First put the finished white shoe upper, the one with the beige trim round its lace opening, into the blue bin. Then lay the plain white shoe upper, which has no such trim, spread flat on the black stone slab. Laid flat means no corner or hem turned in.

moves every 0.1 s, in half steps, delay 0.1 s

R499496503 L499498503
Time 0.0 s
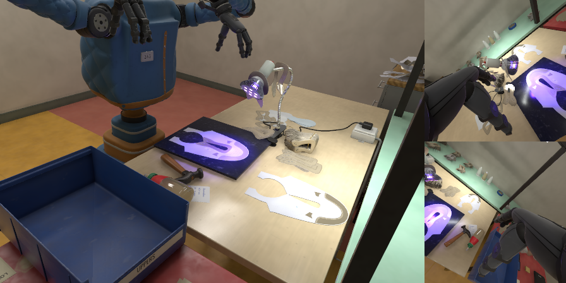C528 R449533458500600500583500444096t517487622i529606624m506607625r482607621e355510483 L523557548500600500417500556096t517513622i529394623m506393625r482393621e540522631

hold
R498500501
R496502498502502496500
R493504493505504494500
R492508488507504493500e493514497
R493514486507504493500e492516498
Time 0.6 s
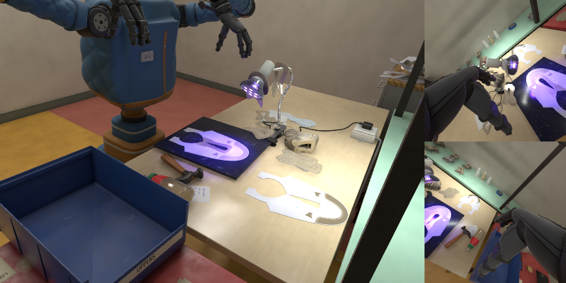C528 R449534456503600503582499443096t517487622i529606624m506607625r482607621e355512482 L523557548500600500417500556096t517513622i529394623m506393625r482393621e540522630

R493516486509506492500e492524496
R495522482511506488500e493532493
R496526481513506487500e492538491
R499532481515506487500e497544488
R506536484517504486500e501548487
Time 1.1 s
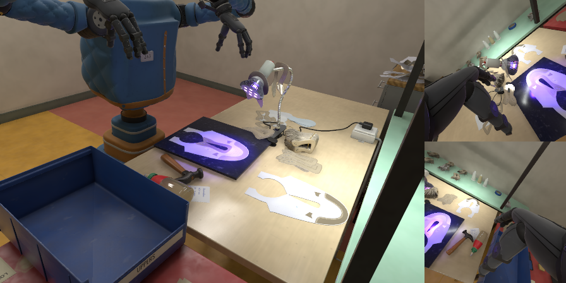C528 R448541450514598514579497438096t517487622i529606623m506607625r482607621e352521481 L523557548500600500417500556096t517513622i529394623m506393625r482393621e540522630

R513540487516502484500e504548488
R522544490518502483500e507556485
R532546497519500485500e516560484
R542550505519498485500e527562479 Le502504496
R553552510519496485500e536566478
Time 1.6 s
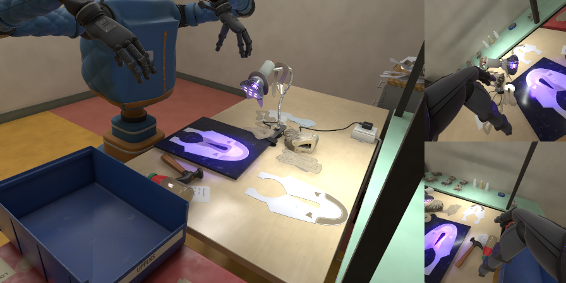C528 R455553448528591531577497437096t517487622i529606623m506607625r482607621e354535477 L523557548500600500417500556096t517513622i529394623m506393625r482393621e540522631

R563544517517494486500e543558478 L499496503
R572546528514490488500e555556477
R580546535510488490500e560548478
R583546543510488493500e564538480
R582546548505486497500e564530483
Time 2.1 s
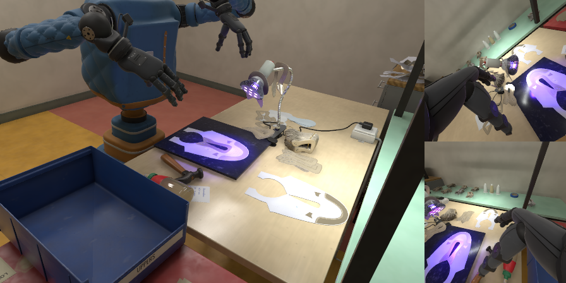C528 R475567454534582546582497443096t517487622i529606623m506607625r482607621e366550471 L524557548500600500417500556096t517513622i529394623m506393625r482393621e540522630

R578550551499486498500e565522485
R572554552496486501500e564516487
R565556552491484504500e561510490
R556556554486484505500e558504492
R551558553486484505500e554502494
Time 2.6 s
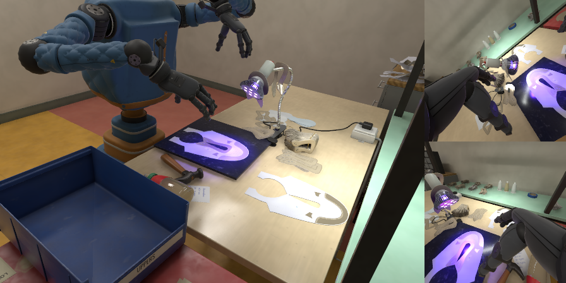C528 R495583468526584548590497456096t517487622i529606623m506607625r482607621e383555468 L524557548500600500417500556096t517513622i529394623m506393625r482393621e540522630

R544556550485482506500e555498496
R537554547483482507500e554494497
R531552545482482505500e549490498
R526550541481482504500e548488499
R520544537481484504500e544488501
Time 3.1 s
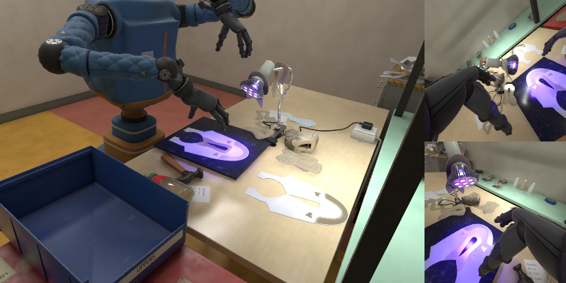C528 R506599481514592538596497473096t517487622i529606623m506607625r482607621e397554467 L524557548500600500417500556096t517513622i529394623m506393625r482393621e540522630

R515540533482484505500e543488502
R512536528482484505500e540486502
R509534523482484505500e538486503
R506530520483486504500e534486503
R503524515485488503500e529486504
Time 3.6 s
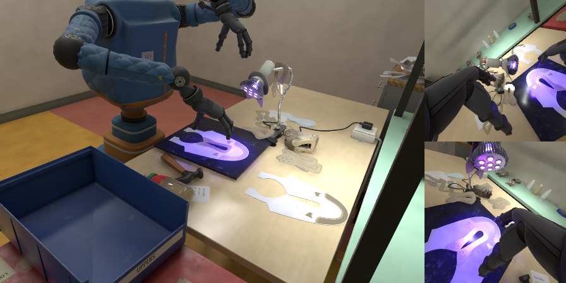C528 R510611487504597522599498489096t517487622i529606623m506607625r482607621e407550467 L524557548500600500417500556096t517513622i529394623m506393625r482393621e540522630

R501520512487488502500e527486504
R500518507487490502500e522488504
R499514506489492502500e519492504
R499508506492494503500e517492503
R498506504494496502500e514494503
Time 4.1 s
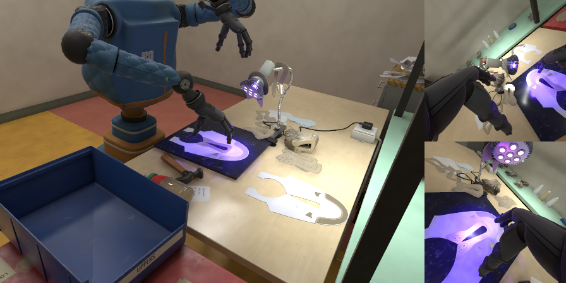C528 R510617489501599511600500499096t517487622i529606623m506607625r482607621e412546468 L524557548500600500417500556096t517513622i529394623m506393625r482393621e540522630

R498502501496496501500
R499500503
hold
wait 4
R498494504
hold
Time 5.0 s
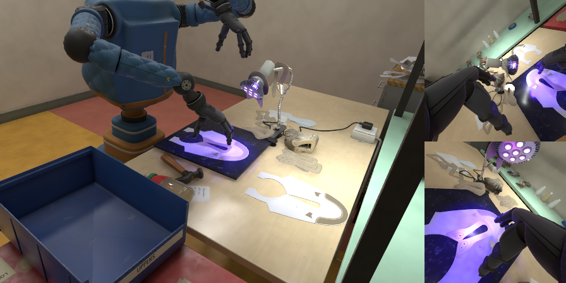C528 R510618489500600509600500501096t517487622i529606623m506607625r482607621e414545468 L524557548500600500417500556096t517513622i529394623m506393625r482393621e540522630

hold
hold
R497518499
R496538498500502500500
R497542499
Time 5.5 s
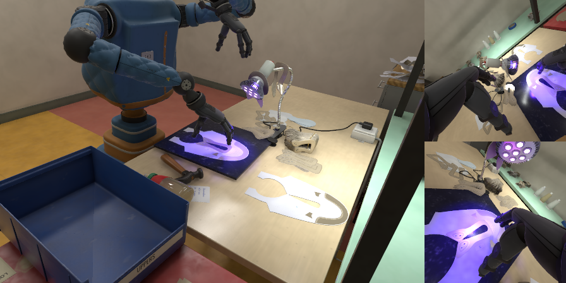C528 R510619489500600509600500501096t517487622i529606623m506607625r482607621e414545468 L524557548500600500417500556096t517513622i529394623m506393625r482393621e540522630

R498536501
R498528501
R498522501
R498518501
R498516501
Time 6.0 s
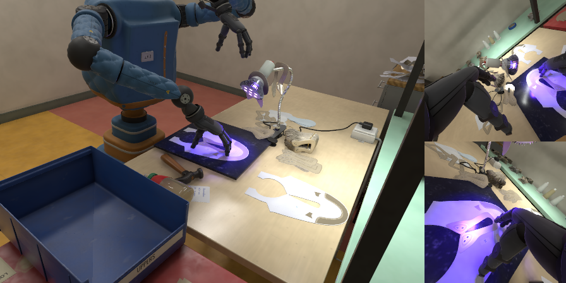C528 R510630488500600509600500501096t517487622i529606623m506607625r482607621e415551469 L524557548500600500417500556096t517513622i529394623m506393625r482393621e540522630

R497514502
hold
R494512502
Rm500500501
Rt501506502i500499500m500492501r500495500
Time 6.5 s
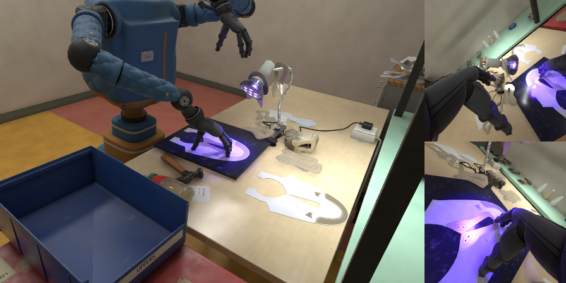C528 R510630488502600509600498501096t517487622i529606623m506607624r482607621e415552469 L524557548500600500417500556096t517513622i529394623m506393625r482393621e540522630

Rt502516502i500495501m500483501r501486502
Rt503527504i498483504r502483503
Rt505539503i498483503m500486502r502483501
Rt505538499i498483502m500483499r502483500
Rt505536496i498482500m500483498r502483499
Rt504530494i498483499m500484498r501483498
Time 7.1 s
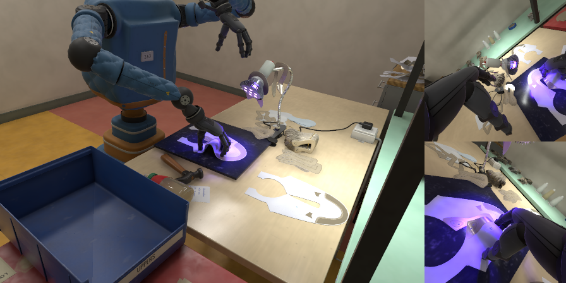C528 R510630488501600509600499500055t521517626i527587627m506590625r484584623e416551469 L523557548500600500417500556096t517513622i529394623m506393625r482393621e540522630

Rt502518496i498483498m500487499r501484497
Ri498483498m500488499r501484495
Ri498483496m500488498r501485494
R489514502i499483496m500488498r501486495
Ri499484495m500488497r501488495
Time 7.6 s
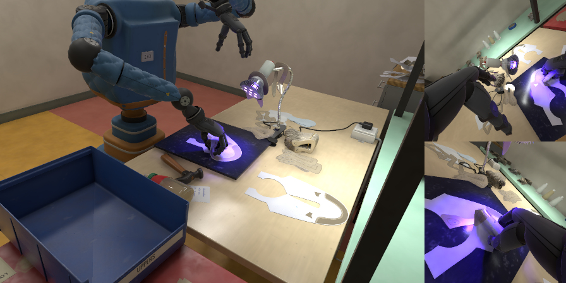C528 R511630488502600509600498501006t525544621i525567625m506566622r486558617e416552469 L524557548500600500417500556096t517513622i529394623m506393625r482393621e540522630

Ri499485495m500489497r501491496
Ri499485494m500488496
Ri499485494m500489495
Ri499485494m500491496
hold
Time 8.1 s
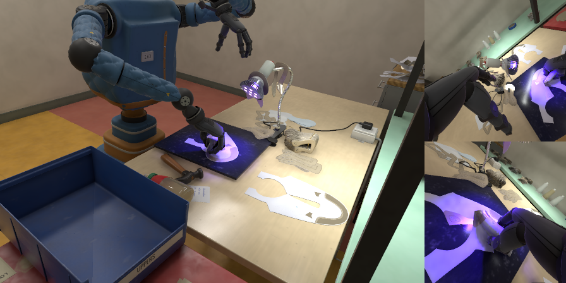C528 R510630488501600509600499500000t525542622i525560623m506552619r487545612e416552469 L524557548500600500417500556096t517513622i529394623m506393625r482393621e540522630

Ri499486494
R492496503i499486494e500492500
R489474502500500500500e495482496
R490444500502500496500e483474492
R487422495505500497500i499489495e472468490
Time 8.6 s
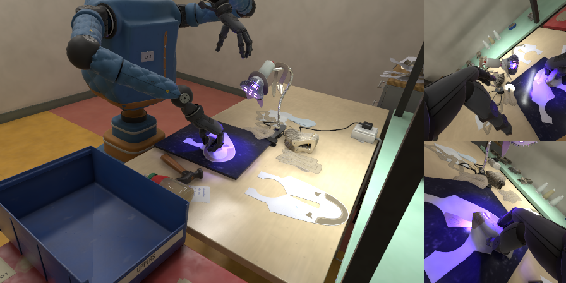C528 R509627488501600509600499500000t525538623i524555622m506548617r487545612e415550469 L524557548500600500417500556096t517513622i529394623m506393625r482393621e540522630

R485418496505500497500e473468492
R486432497503500498500
R491456497
R496482501
hold
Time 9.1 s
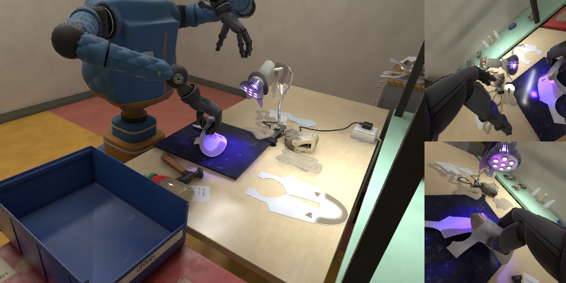C528 R506611486503599512600497500000t525538623i524555622m506547617r487545612e407542467 L524557548500600500417500556096t517513622i529394623m506393625r482393621e540522630

R499498503
hold
hold
R496480498499500498500
R490456490496500498500
R486430483493500500500
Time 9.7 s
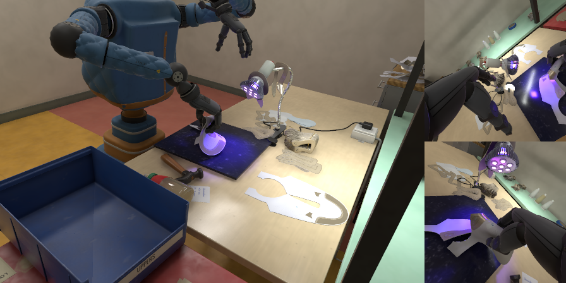C528 R506608486503599512600497500000t525538623i524555622m506547617r487545612e406542466 L524557548500600500417500556096t517513622i529394623m506393625r482393621e540523630

R483412478491500501500
R480404470490500500500e471460500
R474406462490500500500
R467414452488502501500
R464424444490504500500
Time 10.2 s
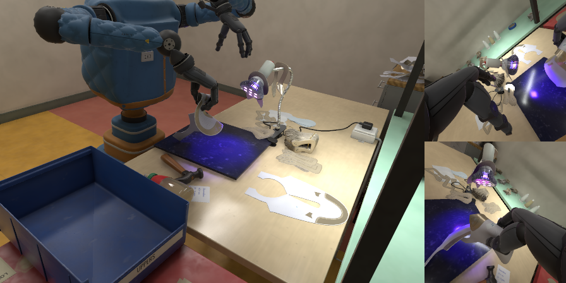C528 R500584476504600503600496500000t525538623i524555622m506547617r487545612e398533466 L523557548500600500417500556096t517513622i529394623m506393625r482393621e540522630

R459434436490504500500
R453446428490506500500
R450456423492506498500e462494502
R450464420492506498500e465496505
R449466419492506498500e470500506
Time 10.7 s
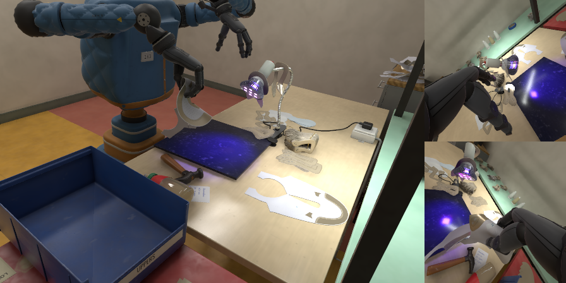C528 R488569456505600494600494496000t525538623i524555622m506547617r487545612e386530467 L523557548500600500417500556096t517513622i529394623m506393625r482393621e540522630

R447468420492506498500
R447470420490506500500
R446472421490506500500
R444476422492506498500
R441480421489508498500
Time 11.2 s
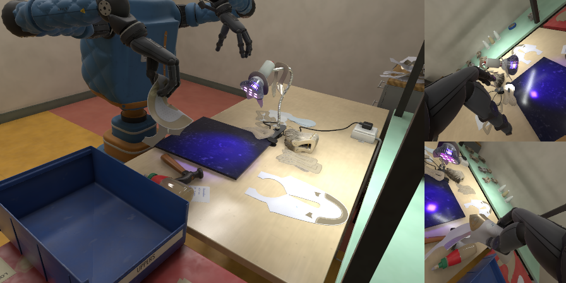C528 R473562432506599485599492491000t525538623i524555622m506547617r487545612e377531468 L523557548500600500417500556096t517513622i529394623m506393625r482393621e540522630

R440484423488508496500
R438488424487508495500
R435494423485508493500
R436496425485508493500e483504504
R436498425485508496500e489502502
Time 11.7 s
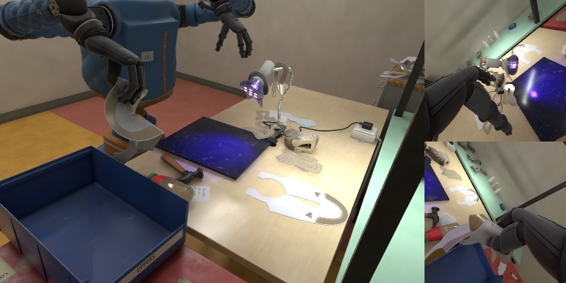C528 R457560409510596474598486485000t525538623i524555622m506547617r487545612e371534469 L523557548500600500417500556096t517513622i529394623m506393625r482393621e540522630

R435500426485508496500e491506501
R439518428487508495500e494512502
R448534431485508493500e496510498
R460554445491506497500
R476570461
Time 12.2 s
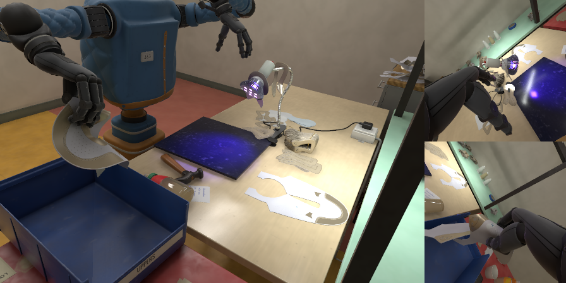C528 R441566387512591461596478480000t525538623i524555622m506547617r487545612e367536470 L524557548500600500417500556096t517513622i529394623m506393625r482393621e540523631

R493584476501500502500
R504588488502500503500
R509588496504500502500
R508588497504500502500
R508590497502500503500
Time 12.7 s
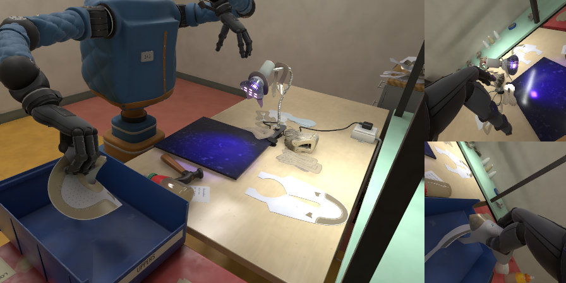C528 R440591382511592463596481479000t525538623i524555622m506547617r487545612e373541468 L524557548500600500417500556096t517513622i529394623m506393625r482393621e540522631

R508590497502498503500
R508588497504498502500
R509586496
R508572497501500502500
R506554501
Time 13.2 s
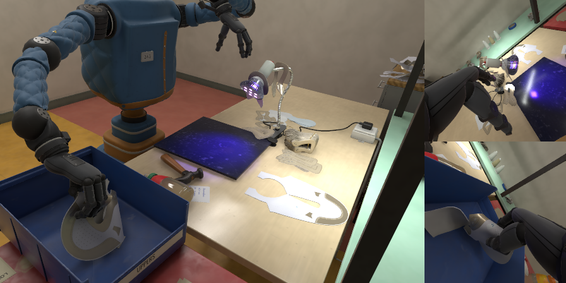C528 R442616379509594466596483480000t525538623i524555622m506547617r487545612e387553467 L524557548500600500417500556096t517513622i529394623m506393625r482393621e540522631

R502532503501500502500
R501510504
hold
hold
hold
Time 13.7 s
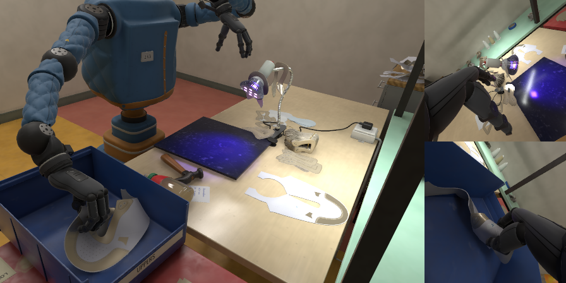C528 R443623379508594467597484480000t525538623i524555622m506547617r487545612e397560468 L524557548500600500417500556096t517513622i529394623m506393625r482393621e540522631

hold
R499490506t491493500i501509503m500517508r499514507 L507482514499500498500
R499486506t489485500i501516504m500524509r498520508 L515464526498500497500
R498484508t489478499i502525503m500530507r498524507 L517456532497500495500
R498484508t496478499i502520500m500519501r498521503 L517456532497500495500
R499480506t501483500i501515499m500515499r498520501 L518456529497500495500
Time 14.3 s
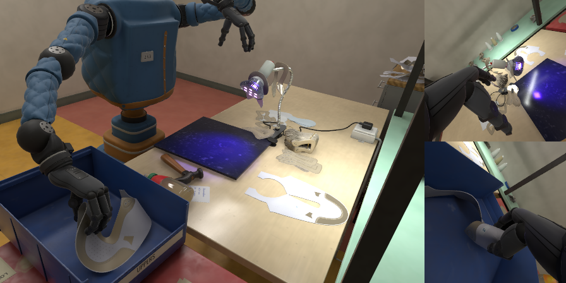C528 R443621379508594467597484479030t515524624i526571625m506571626r486564620e395558467 L526551552502600499417503556096t517513622i529394623m506393625r482393621e541520635

R502474506t503486501i501513500m500513499r499515501 L518456529
R503454508t503486500i501514500m500515499r498518500 L519458531498500497500
R508434512t502485500i501516500m500516500r498519500 L519456531495500496500e498484533
R512414514t501484498i501513499m500517500r498517499 L517456532497500495500
R520402518i501508499 L517456532497500495500
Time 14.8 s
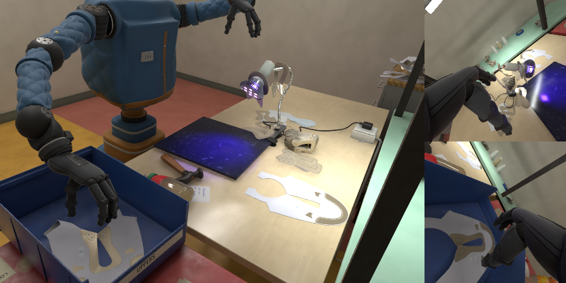C528 R444612380508594467597485479082t517498624i528597625m506596625r483595622e388552467 L532539559506600496417508556096t517513622i529394623m506393625r482393621e541516644

R535406527502502499500i500505499r499507500 L519458531497500495500
R551416535506504498500 L519458531
R564432544508504497500r500502500 L519458531498498497500
R576444550508504497500 L518456529497500495500
R579452552508504497500 L516456530497500495500
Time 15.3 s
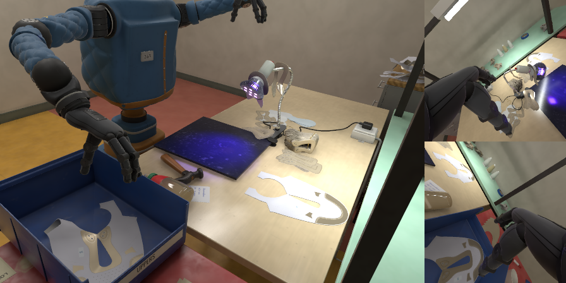C528 R456589387508595470596484477096t517487622i529605624m506607625r482607621e382541467 L537528567510599493417512555096t517513622i529394623m506393625r482393621e540513652

R581454551508504497500 L516458530497500495500
R579456552508504497500 L516462528
R579454552509504496500 L514468524498500497500
R581454551509504496500 L506480515
R581454551508504497500e554474501
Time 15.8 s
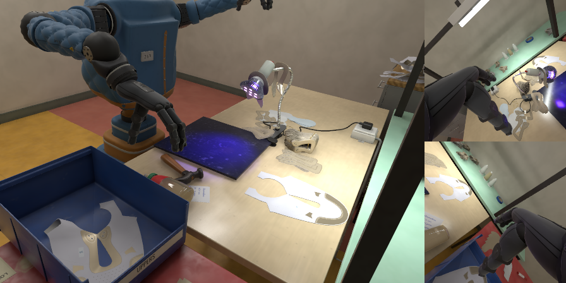C528 R478577401509597477595484472096t517487622i529605624m506607625r482607621e390536466 L542517574514599491418517555096t517513622i529394623m506393625r482393621e539511658

R579456552509504499500e558470504 Le498496501
R579454552509504499500
R579454552508504497500
R579454552508504497500
R579456552508504497500
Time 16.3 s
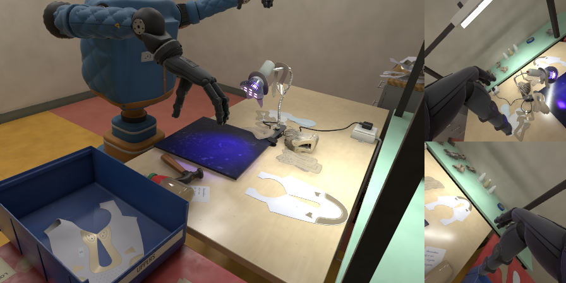C528 R501565415510598485593485467096t517487622i529605624m506607625r482607621e405529467 L542517575514598490418517555096t517513622i529394623m506393625r482393621e538510659

R578456551508504497500
R578456551508504497500e581476529 L499498503
R579456552507504495500e584474534
R577456552507504495500
R574456548508504497500
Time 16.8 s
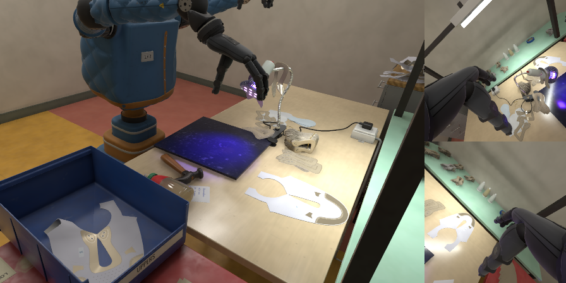C528 R523554429512599492591486462096t517487622i529605624m506607625r482607621e425522474 L542517575514598490418517555096t517513622i529394623m506393625r482393621e538510659

R565464542506504498500
R549472537503502498500
R524484520502502499500
hold
R494498502
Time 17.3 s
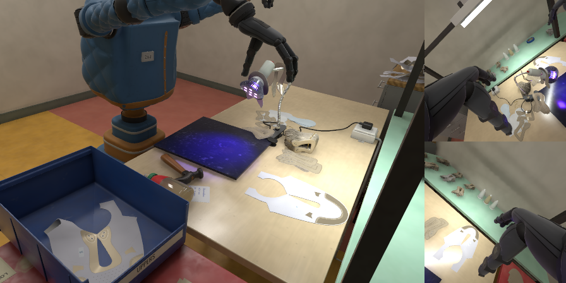C528 R539546439514599497590486458096t517487622i529605624m506607625r482607621e445520487 L542517575514598490418517555096t517513622i529394623m506393625r482393621e538510659

hold
hold
hold
R493498505
R492498506 L497496502
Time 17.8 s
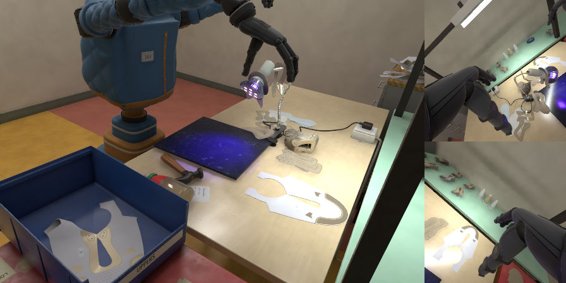C528 R539546439514599497590486458096t517487622i529605624m506607625r482607621e445520487 L542517575514598490418517555096t517513622i529394623m506393625r482393621e538510659

hold
hold
hold
hold
hold
hold
R495498503
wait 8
R495504503 L498504501e505514494
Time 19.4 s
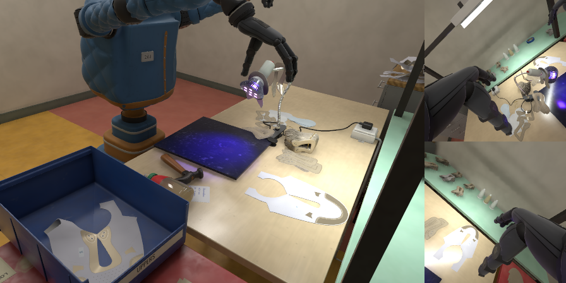C528 R539546439514599497590486458096t517487622i529605624m506607625r482607621e444519486 L542517575514598490418517555096t517513622i529394623m506393625r482393621e538510659

R497514502e507524495 L498512501e510528486
R497524502e506538491 L500522500e512540482
R497532502e503546483 L500528500e514546481
R497536502502500499500e499552481 L498536501e516552481
R498546504e501560480 L498544501e518556483
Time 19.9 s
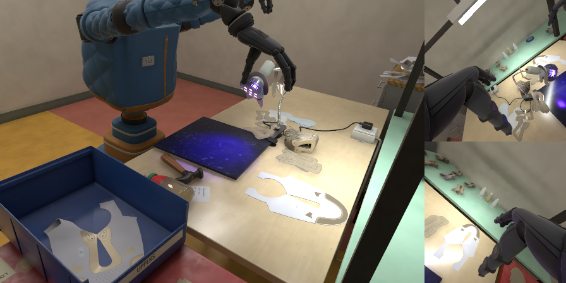C528 R539553439514599497590487458096t517487622i529605624m506607625r482607621e443526483 L542523575514598490418517555096t517513622i529394623m506393625r482393621e541517656

R498542504e501556480 L500540500501500502500e514552485
R497540502e500552483 L498538501e514548485
R497532502e505546487 L497534502e513544487
R497528502e506542488 L498530501e513540487
R498526504e508538490 L498526501e511536488
